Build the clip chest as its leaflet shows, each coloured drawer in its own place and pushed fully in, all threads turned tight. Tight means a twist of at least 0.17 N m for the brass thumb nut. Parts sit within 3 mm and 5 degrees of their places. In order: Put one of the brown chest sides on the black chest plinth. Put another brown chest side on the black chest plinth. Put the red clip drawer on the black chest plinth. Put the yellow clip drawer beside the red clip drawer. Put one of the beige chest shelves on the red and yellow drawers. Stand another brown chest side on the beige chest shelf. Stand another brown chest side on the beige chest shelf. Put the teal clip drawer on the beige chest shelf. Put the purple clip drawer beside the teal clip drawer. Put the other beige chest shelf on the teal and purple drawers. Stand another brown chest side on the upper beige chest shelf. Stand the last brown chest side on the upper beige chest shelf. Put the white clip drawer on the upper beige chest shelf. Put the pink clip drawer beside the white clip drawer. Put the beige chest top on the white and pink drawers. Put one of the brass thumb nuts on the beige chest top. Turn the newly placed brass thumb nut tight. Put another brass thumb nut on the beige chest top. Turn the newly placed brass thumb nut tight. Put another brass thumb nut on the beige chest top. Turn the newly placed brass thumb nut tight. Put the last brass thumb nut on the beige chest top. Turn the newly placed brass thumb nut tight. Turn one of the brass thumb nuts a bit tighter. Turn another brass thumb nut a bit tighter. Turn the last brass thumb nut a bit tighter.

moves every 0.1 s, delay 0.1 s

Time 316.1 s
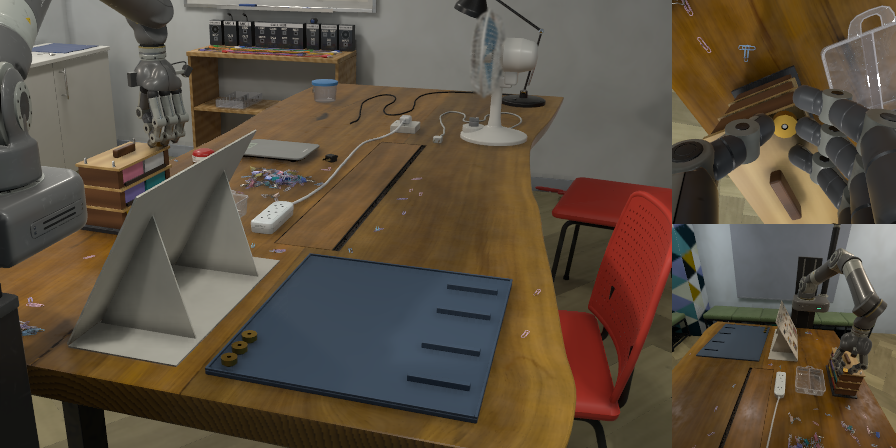C520 R401609685500600500554500416018t500480676i530516676m500521679r470516676e376510594

R501500499500553500500
R501500499499553500500i500499500
R500500499500553500500
R500500499500551500500
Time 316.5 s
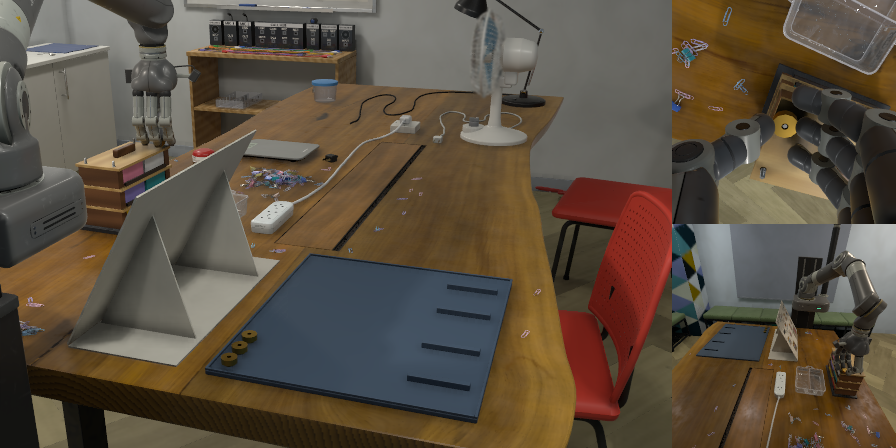C520 R402609685500600500476500403018t500480676i530515676m500521679r470515676e370513595

R500500499500541500500
R500500499499529500500
R500500499499515500500
hold
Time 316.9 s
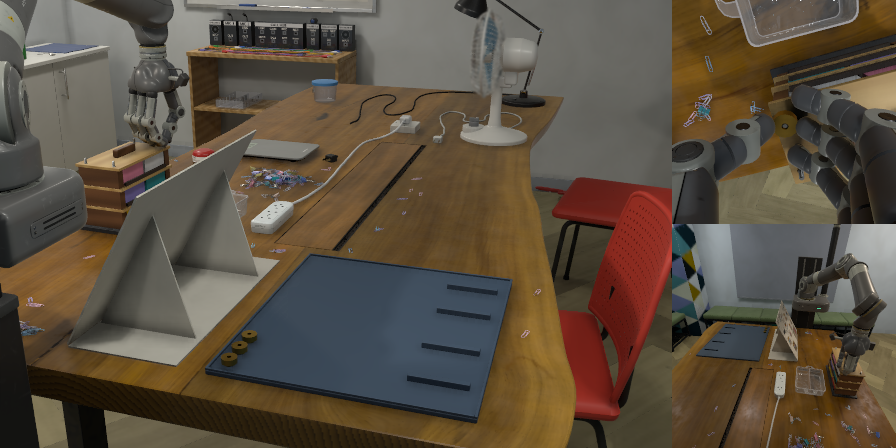C520 R402609685500600500435500424018t500480676i530515676m500521679r470515676e367515595

Rt500507497
hold
R500499499500499500500t500505498m500494498
R500499499500495500500t500501500m500498500
R500498499500488500500t500499500i500501500m500501500r500501500
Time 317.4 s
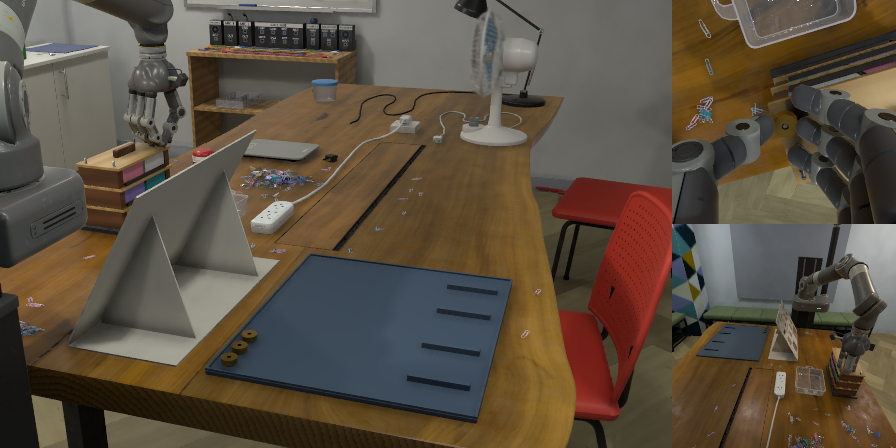C520 R402609685500600500438500422019t500479676i530515676m500521679r470515676e367515595

R500498499500477500500t500498500i500503500m500502500r500503500
R500499500500466500500t500497500i500504500m500504500r500504500
R500500500500458500500t500495500i500506500m500505500r500506500
R500500500500453500500t500494500i500507501m500503500r500506501
